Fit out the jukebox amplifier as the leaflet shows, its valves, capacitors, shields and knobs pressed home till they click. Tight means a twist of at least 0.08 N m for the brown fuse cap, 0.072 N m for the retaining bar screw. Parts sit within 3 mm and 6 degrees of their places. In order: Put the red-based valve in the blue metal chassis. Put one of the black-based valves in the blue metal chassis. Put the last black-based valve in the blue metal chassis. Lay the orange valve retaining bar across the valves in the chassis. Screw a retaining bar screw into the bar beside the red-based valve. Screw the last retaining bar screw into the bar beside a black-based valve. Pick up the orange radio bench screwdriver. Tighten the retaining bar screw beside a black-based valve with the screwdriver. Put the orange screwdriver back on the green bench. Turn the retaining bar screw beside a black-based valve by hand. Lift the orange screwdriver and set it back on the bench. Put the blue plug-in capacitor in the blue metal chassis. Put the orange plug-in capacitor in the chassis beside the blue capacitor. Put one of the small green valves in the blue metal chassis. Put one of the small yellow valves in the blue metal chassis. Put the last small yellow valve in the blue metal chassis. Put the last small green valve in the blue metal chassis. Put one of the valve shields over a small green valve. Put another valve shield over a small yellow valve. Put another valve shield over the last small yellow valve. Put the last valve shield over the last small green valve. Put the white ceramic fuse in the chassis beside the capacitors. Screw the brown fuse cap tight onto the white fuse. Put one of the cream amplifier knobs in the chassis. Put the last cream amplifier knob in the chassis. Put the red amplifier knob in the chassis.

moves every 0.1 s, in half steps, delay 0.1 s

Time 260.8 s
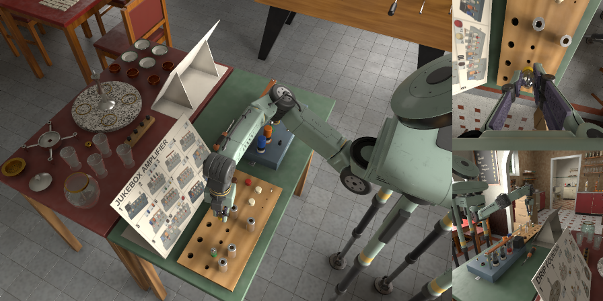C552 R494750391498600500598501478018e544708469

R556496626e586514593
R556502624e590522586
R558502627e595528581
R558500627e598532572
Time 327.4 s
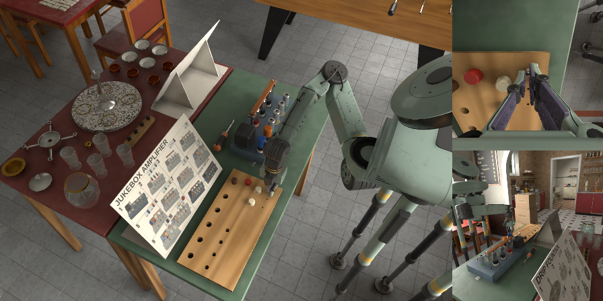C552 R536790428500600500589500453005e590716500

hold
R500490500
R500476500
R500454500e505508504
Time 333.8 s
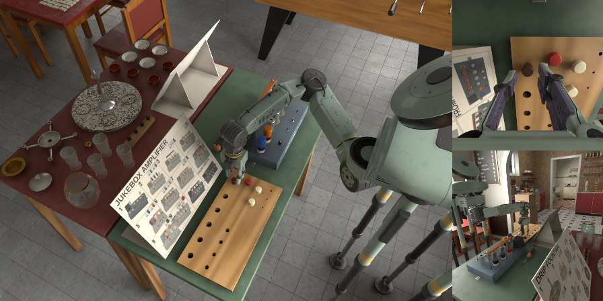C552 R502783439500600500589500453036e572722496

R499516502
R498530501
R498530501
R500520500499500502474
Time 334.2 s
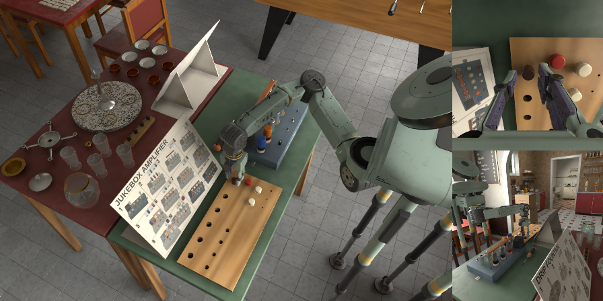C552 R502788440500600500588500453036e572725497

R500512500
hold
R500502500
hold
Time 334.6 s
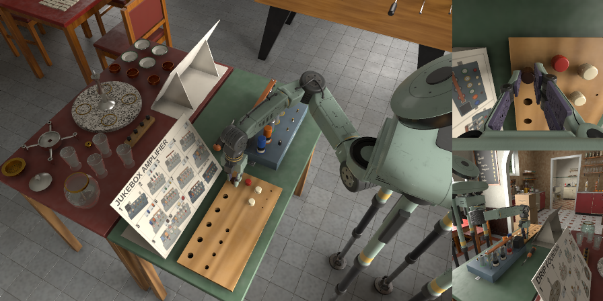C552 R502789440499600500588501453021e572726497

hold
R516482511500480500500e517488505
R535458524502456501500
R566430539500428500500
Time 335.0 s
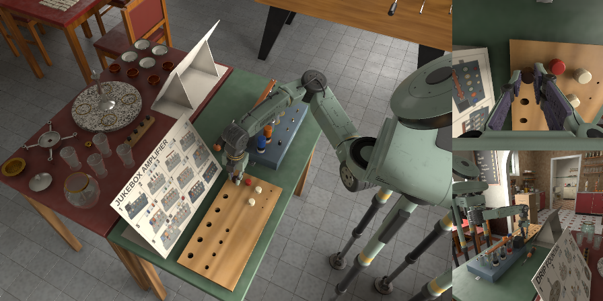C552 R505785442499600500595501468021e577724498

R593416552501406498500e602500529
R612432559501396498500e619514528
R622458562501394496500e624542525
R618482573501392496500e626564517
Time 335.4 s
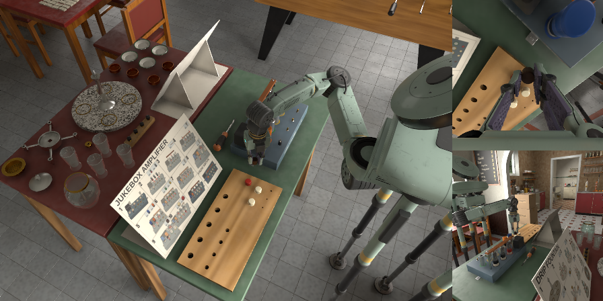C552 R529770454498600500591502542020e603729504

R606496582501394496500e619574507
R583504590503394497500e596580498
R557506591502400499500e571574493
R535508574501418496500e555528491
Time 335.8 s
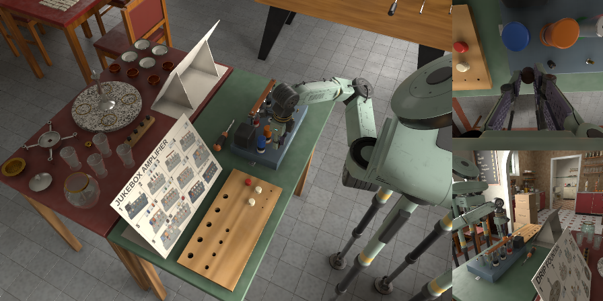C552 R547770473498600500534501594020e625746504

R517506549503442497500e542480491
R506504524502468499500e527470493
R502502509e511488497
hold
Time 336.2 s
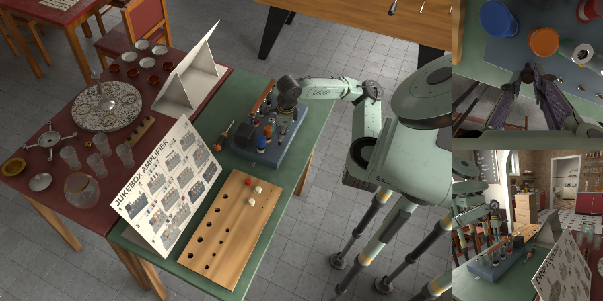C552 R549771480500600500508500600021e631742503

hold
R501514498e511490497
R499526498500502500500e523476494
R501522498499514502500e524462490
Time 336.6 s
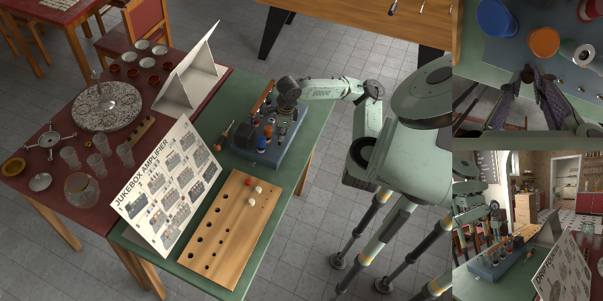C552 R549774479500600500508500600021e633740502

R500512500499530502500e524454488
R500506500500536500500e513462491
R500504500500536500500
R498504499500536500500
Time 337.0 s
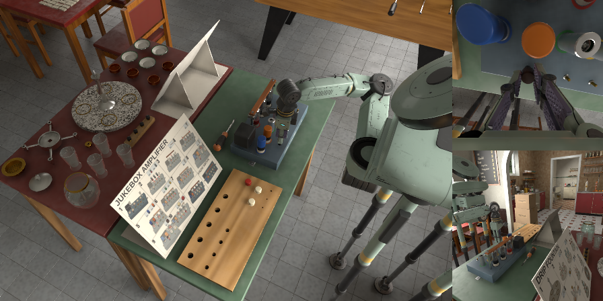C552 R549776479500600500532500595021e636732500

R500500500500538500500e505486497
R500500500499536502500
R502500501499536502500
R502500501500536500500e505484495
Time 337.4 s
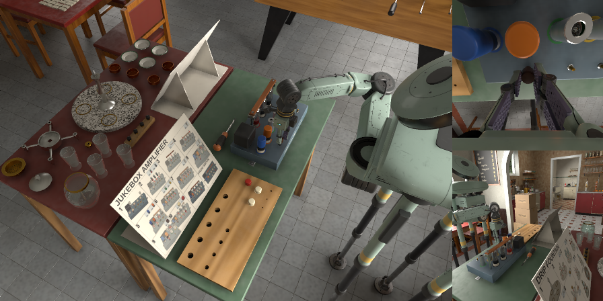C552 R549776479499600500557500582020e637730499

R499500502500534500500
R499504502500522500500
R500504500
R500504500
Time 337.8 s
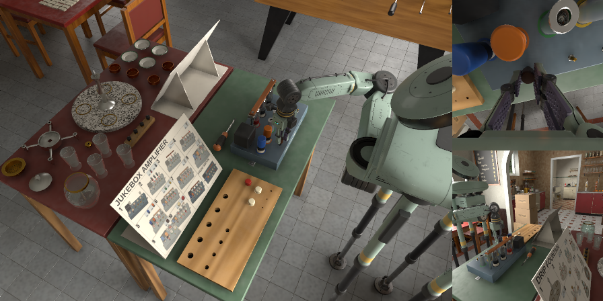C552 R549776479499600500570501571021e637728499

hold
hold
R500504500501548498500e504478495
R499504502501598498500e503458488
R501504502500616500500e506452485
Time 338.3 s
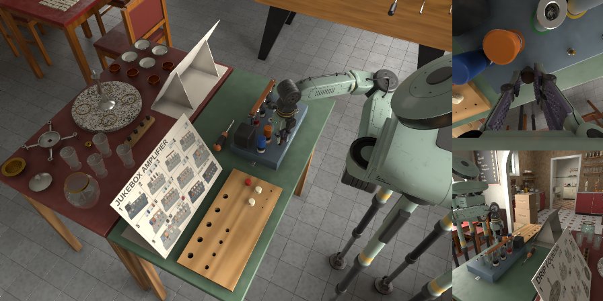C552 R549776479499600500591501542021e638724498

R502504501500620500500e507450483
R502504501498620499500
R502504501498618499500e500484494
R502504501498620499500
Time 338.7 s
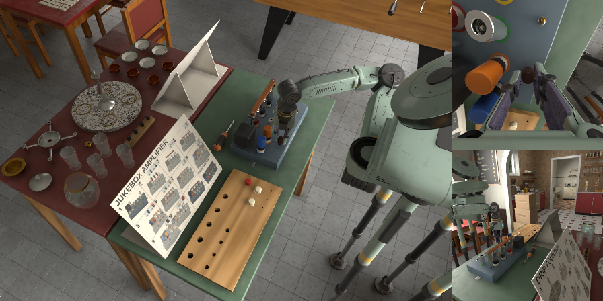C552 R549776480499600500590501456020e639716495

R500504500498620499500e498500501
R500504500499618498500e496508505
R500504500498620499500e497506503
R500504500498618499500e498502501
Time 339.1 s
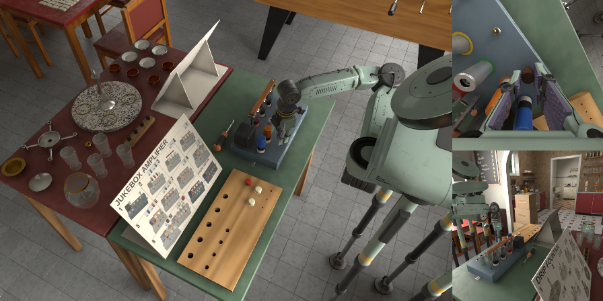C552 R549776480499600501522501402020e639716495

R500504500498622499500e500498500
R500504500498618501500e501510504
R500504500498618501500
R500504500498618501500e502504501
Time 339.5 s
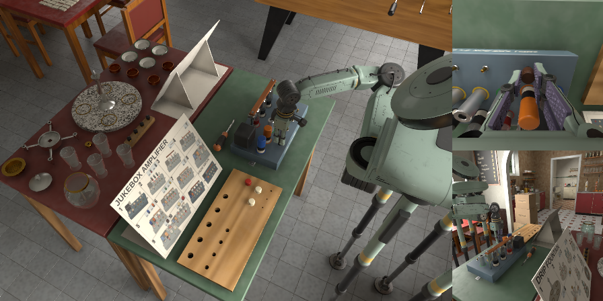C552 R549777480500600501436501423020e638714494

R500504500498616501500e504508501
R500504500498618501500e503516505
R500504500499620504500
R498504499499620504500e504506501
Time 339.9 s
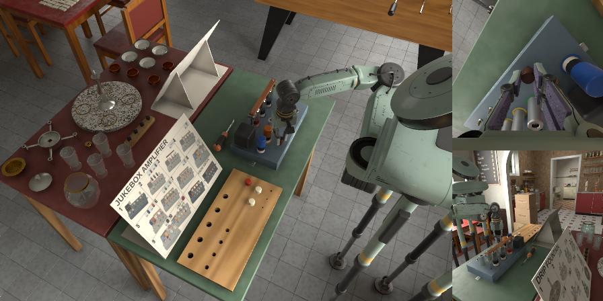C552 R550777480501600500400501501021e638715495

R498504499499620502500
R498504499499620502500e507478490
R500504500499610502500e505496495
R499504502501570502500
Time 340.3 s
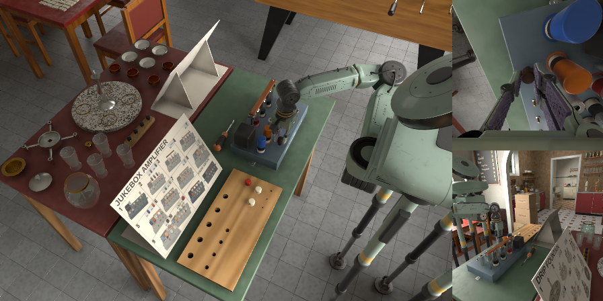C552 R550777479500600500437500578021e639713494

Re503510503
R499504502501504502500
hold
R500500500500500500500
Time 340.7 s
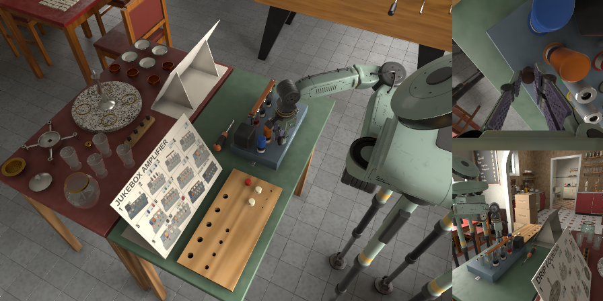C552 R550777479500600499446501584021e639714494

hold
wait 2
R499500502502450501510
R499502502502400501509e495544517
R500504500500380500500
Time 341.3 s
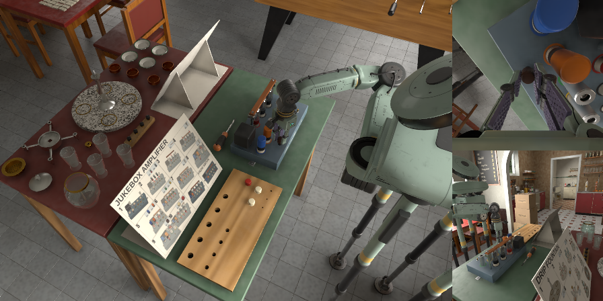C552 R549777480500600500426500567026e639719496

R500502500500382500500e496546515
R500500500500382500500
R500500500500380500500
R498500499502384501500e491534510
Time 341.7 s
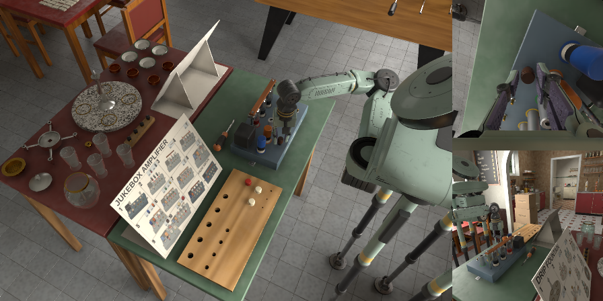C552 R550777480499600500401499483030e637730499

R500500500502384499500e498498501
R500500500502380499500e499502502
R500500500500380500500e501494498
R500500500500380500500e500500500
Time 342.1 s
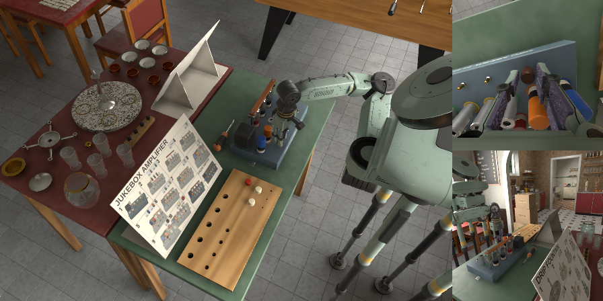C552 R549777480499600500452500413030e637730500

R500500500501384498500e502496501
R500500500500382500500e498500499
R500500500500382500500e499506502
R500500500502382501500e500498500
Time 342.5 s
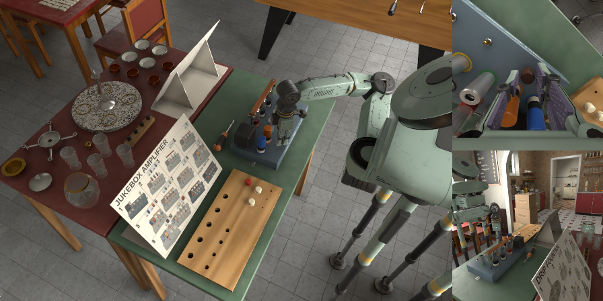C552 R549777480500600500538500408030e637731500

R500500500502382501500e498506501
R500500500500380500500e502496499
R500500500500382500500e500500500
R500498500502384501500e501490498
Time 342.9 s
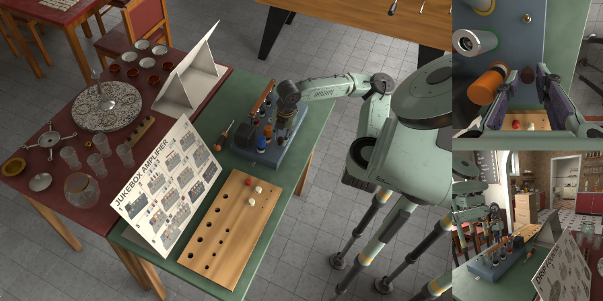C552 R549777480500600500596500472030e637731500

R500498500500382500500e498498499
R500500500501382498500e500496500
R500500500500384500500e500502500
R500500500500382500500e499504502
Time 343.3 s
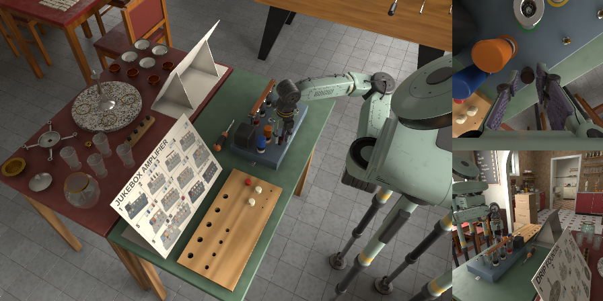C552 R549777480500600500582500557030e636730500

R500500500500396500481e502494499
R500500500500480500500
R500500500500568500500e510460488
R500500500500610500500
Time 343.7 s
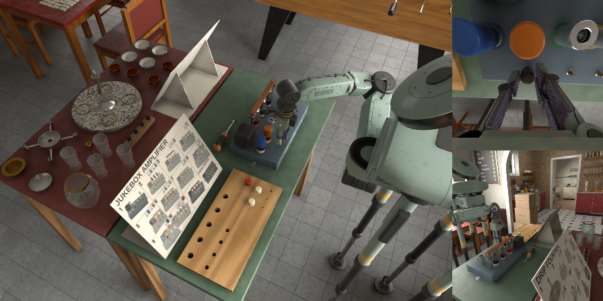C552 R549777479500600500554500584021e637726499

R500500500500620500500e509450484
R500500500500622500500
R500500500500620500500
R500500500500618500500e504482493
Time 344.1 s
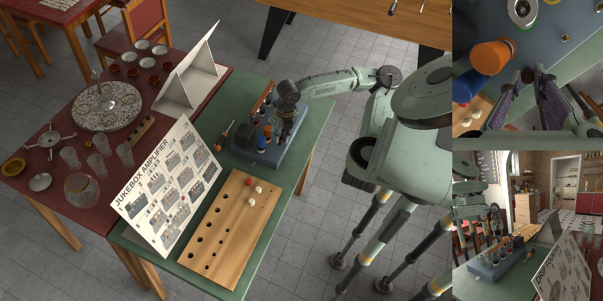C552 R549777480500600500599500511021e639717495

R500500500500620500500e502486494
R500500500500618500500e502496499
R500500500500620500500e501510504
R500500500500618500500e502500501
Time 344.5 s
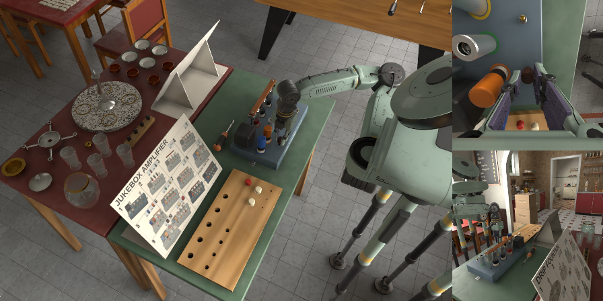C552 R549777480500600500570500428020e639716495

R500500500500618500500e501506502
R500500500500620500500
R500500500499620502500e502502501
R500500500499620502500
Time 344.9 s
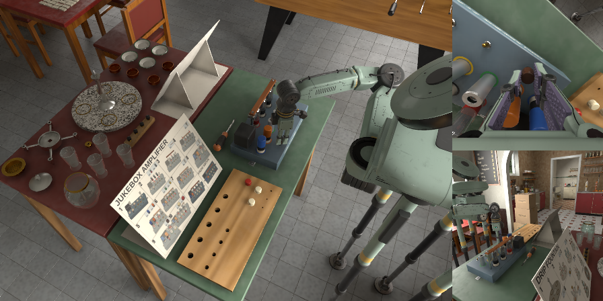C552 R549777480500600500488500401020e639716495

R500500500500620500500e502500501
R500500500500618500500e502502501
R500500500499618502500e501510502
R500500500499616502500e501508502
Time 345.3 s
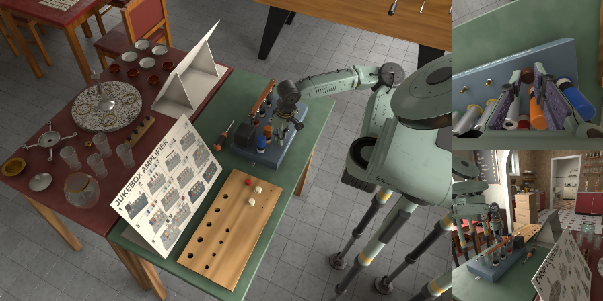C552 R549777480500600500415500448020e639716495

R500500500499620502500e499504502
R500500500499620502500e501498498
R500500500499620502500e502498499
R499500502499620502500
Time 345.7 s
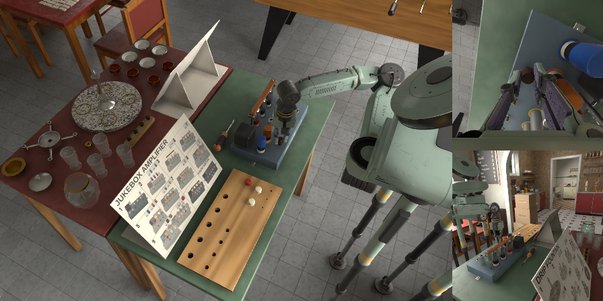C552 R549777479500600500406500534020e639716495

R499500502499612502500
R499500502500570500500
R500500500500524500500
hold
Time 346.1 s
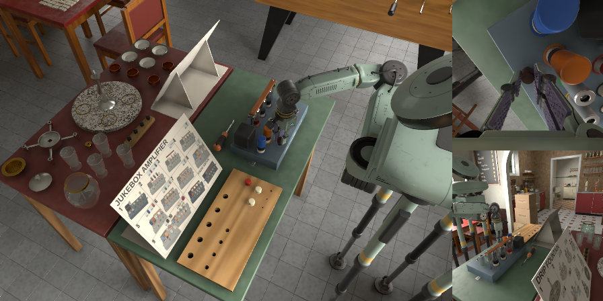C552 R549777479500600500445500584020e639711493

hold
R499498502500450500510e500520508
R499498502500400500509
R500500500502382501500e499548518
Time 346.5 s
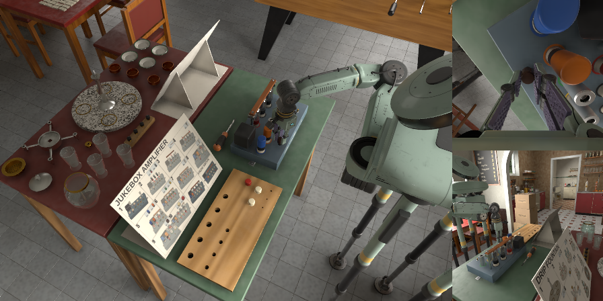C552 R549777480500600500426500568023e639716495

R500500500502380501500
R500500500501380498500
R500500500501382498500e491544516
R500502500500380500500
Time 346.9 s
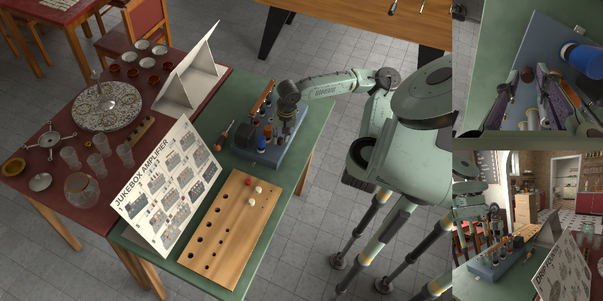C552 R549777480500600500401500485030e637726498

R500500500500380500500e492540512
R500500500501382498500e497506503
R500500500502382499500e498500501
R500500500502382501500e502496499
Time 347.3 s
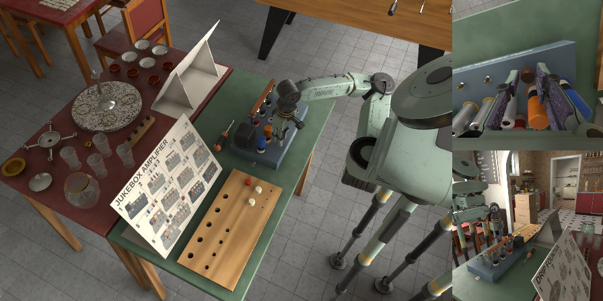C552 R549777480500600500451500413030e636731500

R500500500500382500500e502496499
R500500500500382500500e500500500
R500500500500380500500e500500500
R500500500500382500500e498506501
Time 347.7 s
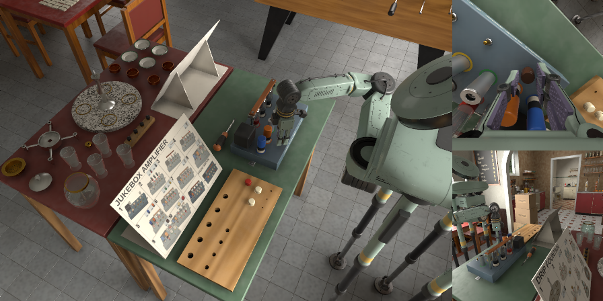C552 R549777480499600500538500407030e637730500

R500500500502382501500e500498500
R500500500502380501500e498506501
R500500500501384498500e500494500
R500500500500380500500e498500499
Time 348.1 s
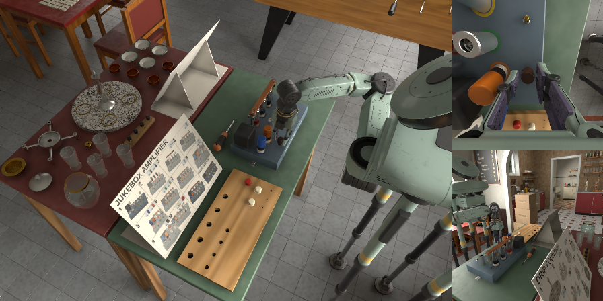C552 R549777480499600500596501471030e636731500

R500500500500380500500e505490497
R500500500500380500500e500500500
R500500500502382501500e500500500
R500500500500380500500e502502501
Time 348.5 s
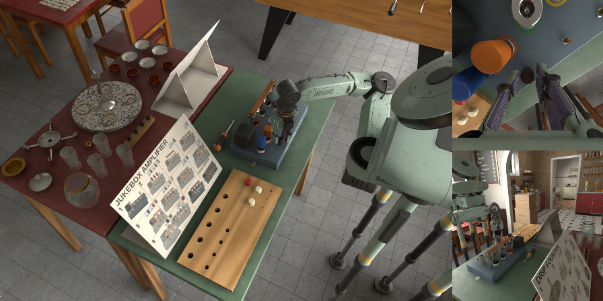C552 R549777480500600500582500557030e637730500

R500500500500398500481
R500500500500480500500e500500500
R500500500500570500500
R500498500500612500500e512452487
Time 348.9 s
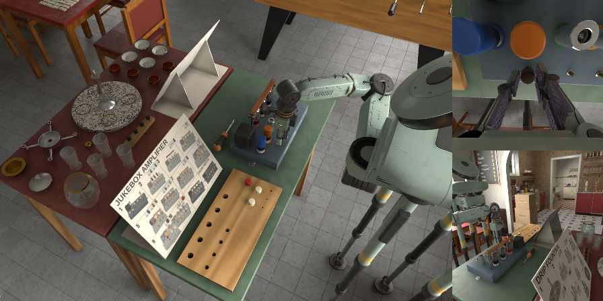C552 R549777480500600500554500584022e637729499

R502500501500618500500
R502498501500618500500e507450483
R502498501500620500500
R502498501500622500500e505452483
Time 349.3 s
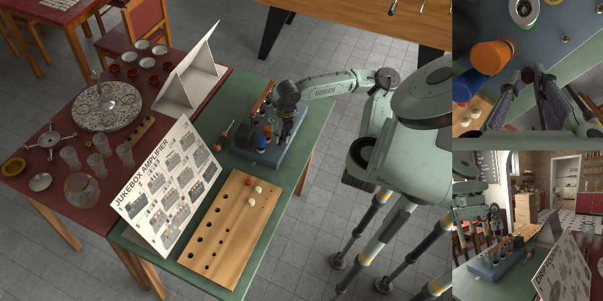C552 R549777480499600500599501511021e639719496

R502498501500618500500e500478492
R500498500498618499500e498498499
R500498500498618499500e498498499
R500498500498618499500e500498500
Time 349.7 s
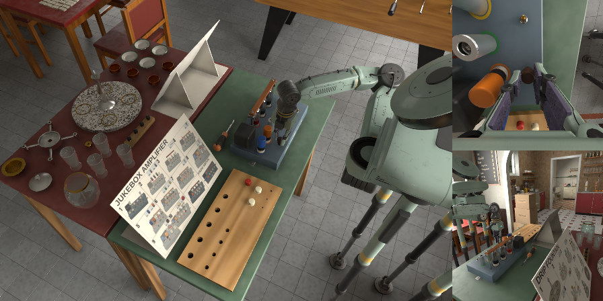C552 R549777480499600500570501429021e639716495

R500498500498620499500e500500500
R500498500498618499500e500498500
R500498500498620501500e501498498
R500498500498620501500e501508502
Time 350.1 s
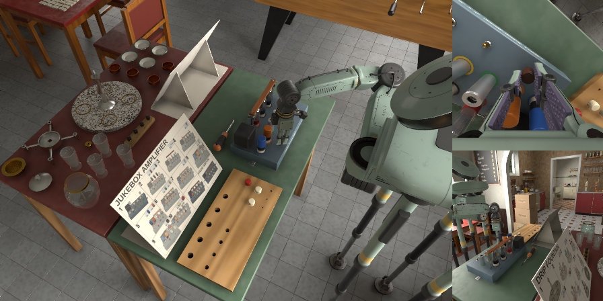C552 R549777480500600501488501401021e639715495

R500498500498620501500e502504501
R500498500498618501500e501510502
R500498500499620502500
R500498500499620502500e504504501
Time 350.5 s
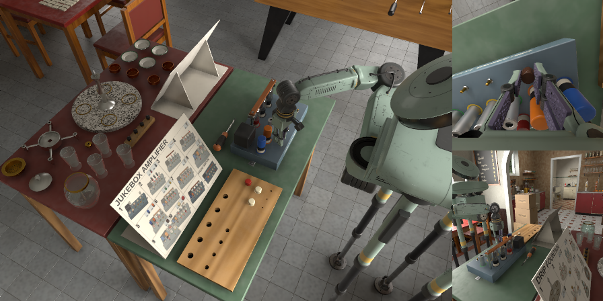C552 R550777480501600501415501447021e638715495

R500498500499620502500
R499498502499616502500e504502499
R499498502499620502500
R499498502501622502500e505498497
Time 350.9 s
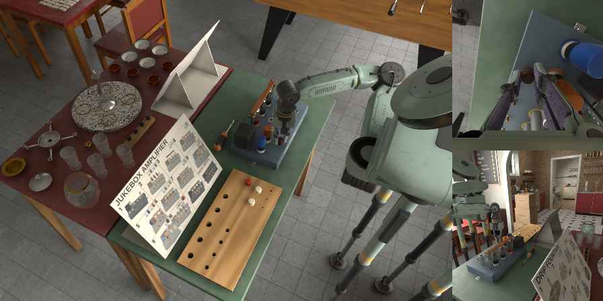C552 R549777479501600500406501534021e638714494

R499498502501610502500e504498499
R499498502501566502500
R499498502502524501500
R499498502502504501500
